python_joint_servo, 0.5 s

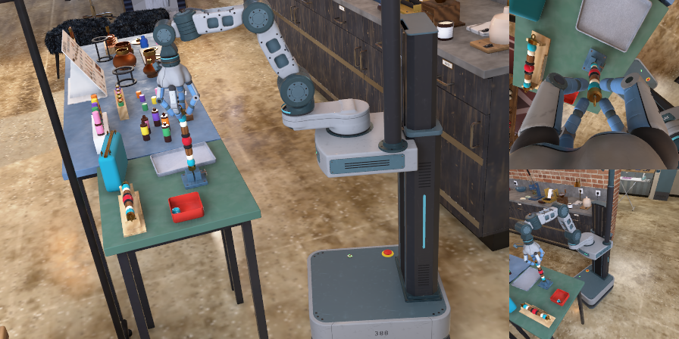R joints 0 -7 13 87 1 80 -172, 606 46 267, 0 0 -100, -100 2 0, 35, tips 0 -27 157, 27 0 157, 0 27 157, -27 0 157. Torso joints 565. Base. Camera 173 1872 1013, 10 -87 -47, -99 -5 -12
arm.servo_j([-0.001, -0.122, 0.232, 1.515, 0.009, 1.398, -3.003])
arm.gripper.move(0.035)
arm.move_thumb(0.000, -0.027, 0.157)
arm.move_index(0.027, 0.000, 0.157)
arm.move_middle(0.000, 0.027, 0.157)
arm.move_ring(-0.027, 0.000, 0.157)
torso.move(0.565)
base.move(0.000, 0.000, 0.000)

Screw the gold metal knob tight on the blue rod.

arm.servo_j([-0.020, -0.096, 0.232, 1.512, 0.007, 1.401, -2.867])
arm.gripper.move(0.022)
arm.move_thumb(0.000, -0.020, 0.157)
arm.move_index(0.020, 0.000, 0.157)
arm.move_middle(0.000, 0.021, 0.157)
arm.move_ring(-0.020, 0.000, 0.158)
